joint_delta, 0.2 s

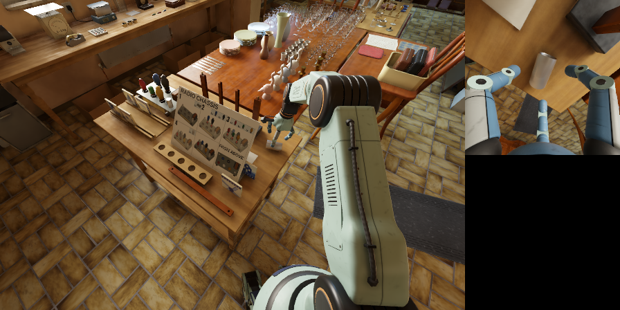R joints 10 54 69 8 50 20, 609 -94 84, 3 8 -100, 82 -58 -2, 82, tips 0 -49 147, 42 25 147, -43 25 147. Torso joints 288. Base. Camera 43 200 769, 58 -8 -81, -14 -99 0

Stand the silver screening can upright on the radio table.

R538502497620530567499t500500500i500500500m500500500
